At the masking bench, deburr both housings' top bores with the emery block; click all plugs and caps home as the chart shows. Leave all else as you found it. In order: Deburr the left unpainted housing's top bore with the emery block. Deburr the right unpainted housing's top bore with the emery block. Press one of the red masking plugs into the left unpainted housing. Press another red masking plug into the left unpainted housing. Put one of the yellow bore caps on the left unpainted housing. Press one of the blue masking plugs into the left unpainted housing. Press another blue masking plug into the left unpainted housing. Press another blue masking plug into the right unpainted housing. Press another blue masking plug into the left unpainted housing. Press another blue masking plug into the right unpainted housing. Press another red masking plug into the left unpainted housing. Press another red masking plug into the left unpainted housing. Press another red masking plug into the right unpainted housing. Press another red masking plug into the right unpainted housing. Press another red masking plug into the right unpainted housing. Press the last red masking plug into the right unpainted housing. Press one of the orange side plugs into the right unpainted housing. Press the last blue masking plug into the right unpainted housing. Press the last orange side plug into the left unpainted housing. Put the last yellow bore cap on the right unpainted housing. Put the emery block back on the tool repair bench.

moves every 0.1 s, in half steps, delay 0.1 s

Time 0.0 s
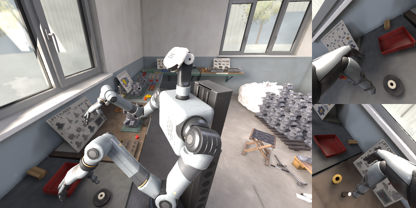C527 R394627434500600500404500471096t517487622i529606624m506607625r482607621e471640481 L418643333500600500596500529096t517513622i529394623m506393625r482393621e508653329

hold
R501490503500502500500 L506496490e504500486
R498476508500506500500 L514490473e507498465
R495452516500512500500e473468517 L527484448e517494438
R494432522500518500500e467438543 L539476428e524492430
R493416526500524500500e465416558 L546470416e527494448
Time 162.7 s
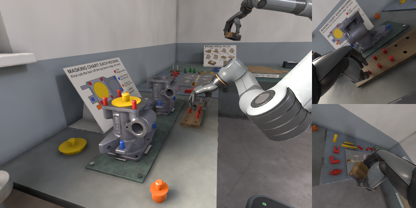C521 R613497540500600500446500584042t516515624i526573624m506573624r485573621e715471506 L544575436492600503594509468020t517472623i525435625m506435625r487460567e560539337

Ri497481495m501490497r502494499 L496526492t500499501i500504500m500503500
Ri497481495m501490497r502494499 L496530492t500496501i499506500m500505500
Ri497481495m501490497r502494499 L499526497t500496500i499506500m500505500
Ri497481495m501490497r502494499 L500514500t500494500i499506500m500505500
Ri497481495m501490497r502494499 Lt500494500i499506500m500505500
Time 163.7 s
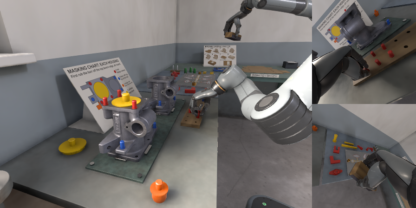C521 R613497540500600500446500584042t516515624i526573624m506573624r485573620e715471506 L544581435492600503594509468004t517465624i524446625m506445625r487460566e562539335

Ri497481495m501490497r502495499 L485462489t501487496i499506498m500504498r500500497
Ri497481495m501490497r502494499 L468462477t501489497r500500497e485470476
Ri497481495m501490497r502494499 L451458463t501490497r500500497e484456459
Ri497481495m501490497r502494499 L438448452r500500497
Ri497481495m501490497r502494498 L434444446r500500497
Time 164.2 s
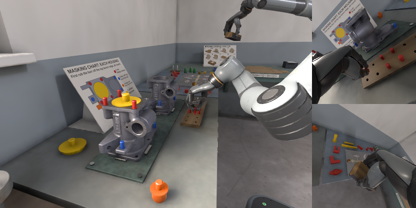C521 R613497540500600500446500584042t516515624i526573624m506573624r485573621e715471506 L536570429492600503594509468003t517464624i524445625m506444625r487460561e559531327

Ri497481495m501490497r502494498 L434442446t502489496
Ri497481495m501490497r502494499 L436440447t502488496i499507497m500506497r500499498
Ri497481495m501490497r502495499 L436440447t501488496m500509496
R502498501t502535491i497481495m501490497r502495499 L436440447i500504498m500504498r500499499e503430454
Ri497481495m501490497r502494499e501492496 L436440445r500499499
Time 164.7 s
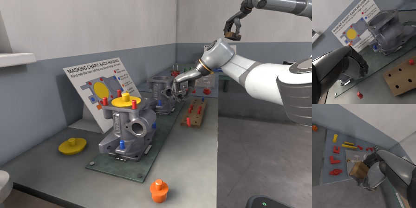C521 R613497540500600500446500584042t516515624i526573624m506573624r485573621e715471506 L518554415492600503594509468000t517458622i524448624m506449622r487459558e559514314

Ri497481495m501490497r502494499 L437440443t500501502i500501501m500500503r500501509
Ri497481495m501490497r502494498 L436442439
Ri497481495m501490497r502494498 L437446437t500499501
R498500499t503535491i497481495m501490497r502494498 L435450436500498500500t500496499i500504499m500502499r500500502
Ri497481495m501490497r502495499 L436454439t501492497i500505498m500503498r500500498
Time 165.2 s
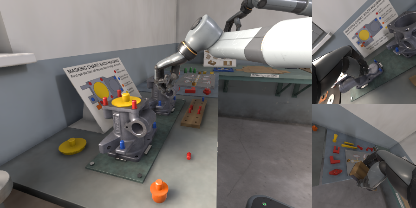C521 R613497540500600500446500584042t516515624i526573624m506573624r485573620e715470506 L501539399492600503594509468000t517460624i524448625m506449625r487460566e564497304

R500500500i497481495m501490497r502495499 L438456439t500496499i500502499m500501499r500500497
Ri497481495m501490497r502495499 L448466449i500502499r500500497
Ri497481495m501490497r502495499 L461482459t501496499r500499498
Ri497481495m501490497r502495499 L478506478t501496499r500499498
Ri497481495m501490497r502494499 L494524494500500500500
